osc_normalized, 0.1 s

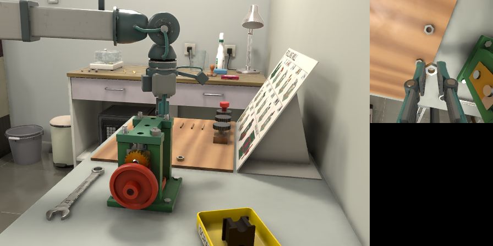R 776 200 93, 0 0 -100, 34 -94 0, 16. Base. Camera 931 -569 336, -13 95 -28, 99 14 3

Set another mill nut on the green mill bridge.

[-0.018, -0.064, 0.109, 0.000, 0.013, 0.324, 1.00, 0.000, 0.000, 0.000]
